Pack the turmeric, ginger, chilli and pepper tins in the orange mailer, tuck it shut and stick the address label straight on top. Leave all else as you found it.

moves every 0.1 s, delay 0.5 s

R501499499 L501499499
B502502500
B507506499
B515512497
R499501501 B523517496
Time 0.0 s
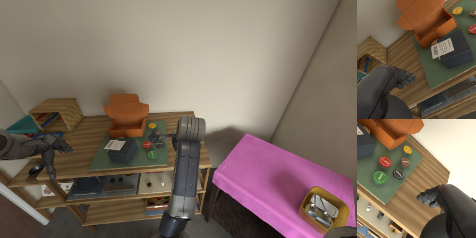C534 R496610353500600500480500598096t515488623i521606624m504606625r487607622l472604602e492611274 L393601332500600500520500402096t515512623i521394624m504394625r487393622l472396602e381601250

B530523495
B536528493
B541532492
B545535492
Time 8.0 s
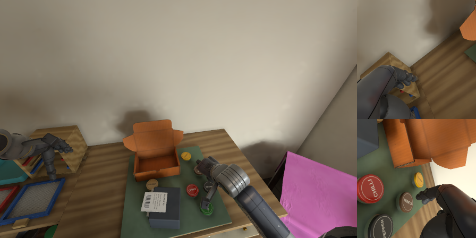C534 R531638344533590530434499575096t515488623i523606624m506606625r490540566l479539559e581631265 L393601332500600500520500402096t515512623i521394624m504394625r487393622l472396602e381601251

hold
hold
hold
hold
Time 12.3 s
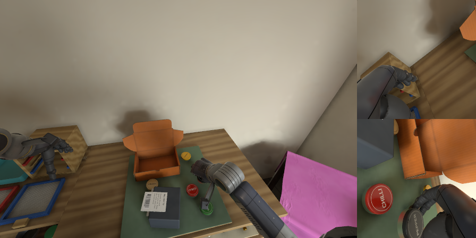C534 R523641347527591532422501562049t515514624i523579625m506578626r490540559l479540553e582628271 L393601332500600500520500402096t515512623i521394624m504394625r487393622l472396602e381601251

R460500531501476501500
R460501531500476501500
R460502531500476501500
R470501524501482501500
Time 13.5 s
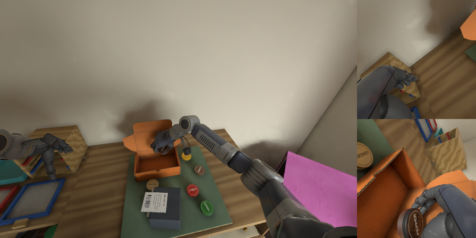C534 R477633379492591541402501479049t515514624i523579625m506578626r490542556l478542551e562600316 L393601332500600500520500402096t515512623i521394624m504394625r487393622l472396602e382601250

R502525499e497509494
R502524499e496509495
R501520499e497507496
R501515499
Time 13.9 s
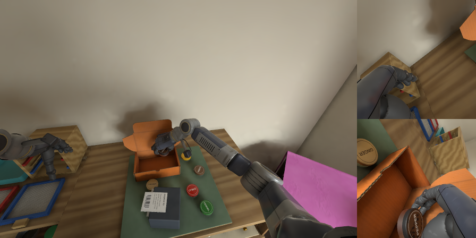C534 R477638379492591541402500479049t515514624i523579625m506578626r490542556l478542551e562603315 L393601332500600500520500402096t515512623i521394624m504394625r487393622l472396602e381601250

R500507499
hold
R501503499500500500500
hold
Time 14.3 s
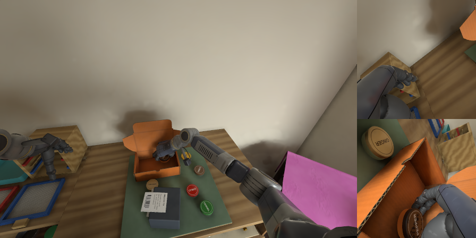C534 R478650379492591541402500479049t515514624i523579625m506578626r490542556l478542551e561607312 L393601332500600500520500402096t515512623i521394624m504394625r487393622l472396602e381601250

Rt500511499m500492498r500501500
R501502499t500504500i500499500m500497500
R501500499t500499500i500501500m500501500r500499500
R501499499t500498500i500503500m500502500r500499500
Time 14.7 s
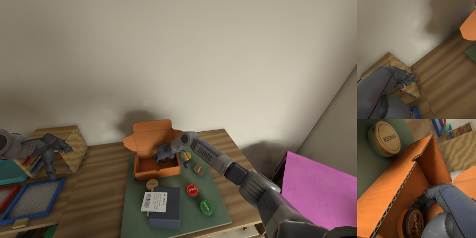C534 R477653380491591541402500479049t515514624i523578625m506578626r490542556l478542551e560608312 L393601332500600500520500402096t515512623i521394624m504394625r487393622l472396602e381601251

R501496499t500497500i500504500m500503500
R501483499t500496500i500505500m500504500
R501469499t500497500m500505500r500500503l500499504
R501461499t500499500r500499503l500499503
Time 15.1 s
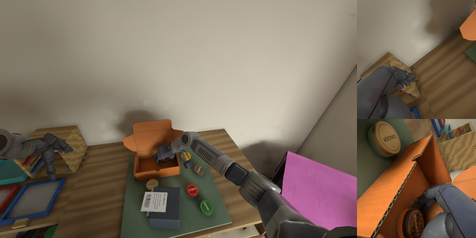C534 R477653380490591541402499479049t515514625i523578625m506578626r490543556l478542551e561608312 L393601332500600500520500402096t515512623i521394624m504394625r487393622l472396602e381601251

R500461496i501501500r500499507l501498506
R497470485l500499503e506489505
R493480473499500500500l500500503
R489490462499499500500r500500502l500500502
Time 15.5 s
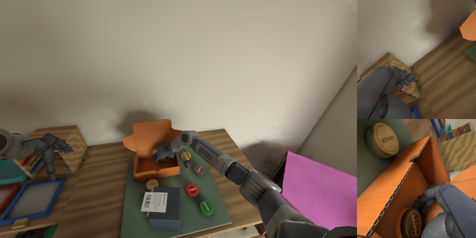C534 R478650379491591541402500479056t515510625i523582625m506581626r490542556l478542551e561607312 L393601332500600500520500402096t515512623i521394624m504394625r487393622l472396602e381601250

R487497455499499500500r500500502
R486500452498499499500r500500502
R486501453l501500501e501508494
R487507458e501509493
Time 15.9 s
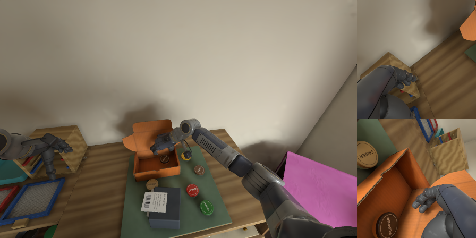C534 R477636378491591542402500479060t515509625i523584625m506585626r490540562l478540556e564602315 L393601332500600500520500402096t515512623i521394624m504394625r487393622l472396602e381601250

R490515465499500500500
R494527478
R498534489
R500523495
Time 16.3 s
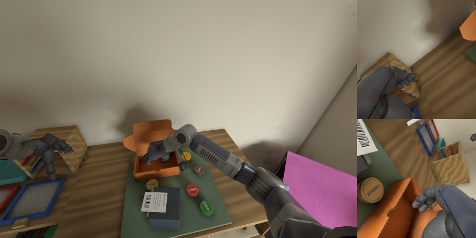C534 R471632358491591540402500478060t515509625i524584625m506585626r490540565l478539558e566606312 L393601332500600500520500402096t515512623i521394624m504394625r487393622l472396602e381601250

R501508498
hold
hold
hold
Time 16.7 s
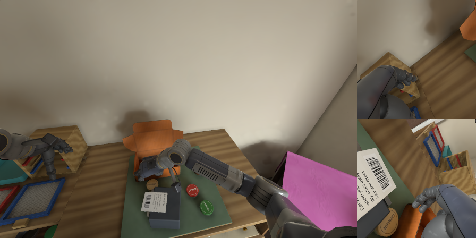C534 R467640343492592539402500478060t515509625i524584625m506585626r490540566l479539559e566612308 L393601332500600500520500402096t515512623i521394624m504394625r487393622l472396602e381601250

hold
hold
R501498500
hold
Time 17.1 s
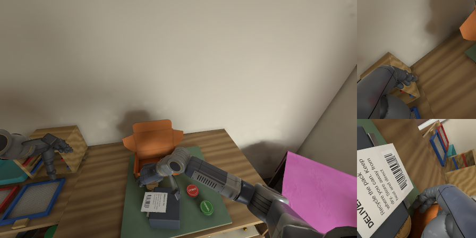C534 R466646342492592538402500478060t515509625i524584625m506585626r490540566l479539559e566615305 L393601332500600500520500402096t515512623i521394624m504394625r487393622l472396602e381601250

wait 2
R501508499t500494500i500507500m500506500
R500517499
R500520499i500505500
R501518499500499501500
R501511498
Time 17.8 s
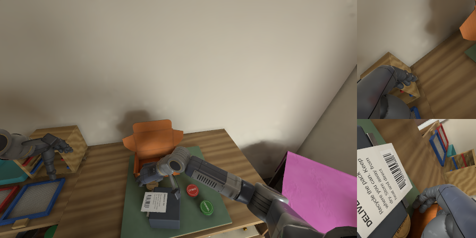C534 R466646342492592538402500478060t515509625i524584625m506585626r490540566l479539559e566615305 L393601332500600500520500402096t515512623i521394624m504394625r487393622l472396602e381601250

R501503499500500500500
R501501499
Rt500499500
Rt500503500i500495500m500496500
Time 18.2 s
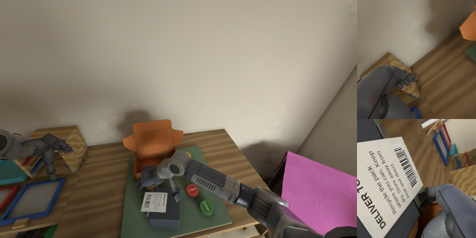C534 R466651342492592538402500478071t515504625i524590625m506590626r490540566l479539559e565617303 L393601332500600500520500402096t515512623i521394624m504394625r487393622l472396602e381601250

Rt500511500i500488500m500488500
Ri500487500
Rt500510499i500487500m500489499
Rt500508500i500489500
Rt500501500i500499500m500498499
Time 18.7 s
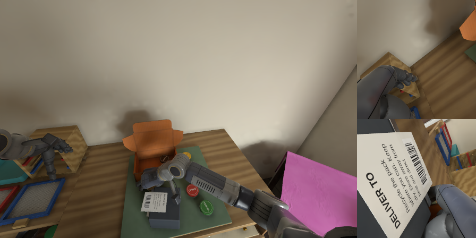C534 R466654342491592538403499477073t515503625i524591625m506590626r490540566l479539559e565618302 L393601332500600500520500402096t515512623i521394624m504394625r487393622l472396602e381601251

Rt500506500i500499500m500496499r500500498l500500499
Rt501511498i500497499m500493498r500500497l500500497
R502499499t501512499i500496500
R502486499t501514498i500492499m500489498r500500497l501500498e501492508
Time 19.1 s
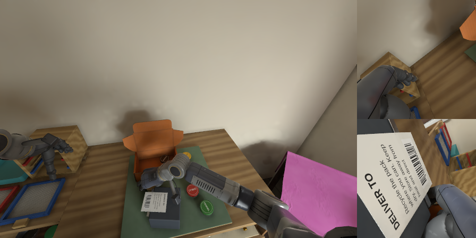C534 R466654342490592538403499477053t515513624i523583625m506579626r490540566l479539559e566618302 L393601332500600500520500402096t515512623i521394624m504394625r487393622l472396602e381601250

R501471500t500513498r500500497l501501498e501487513
R501464500t500514498m500489498l501501498e500485514
R501464499r500500497l500500498e499485514
R500467504i500495500l500500498
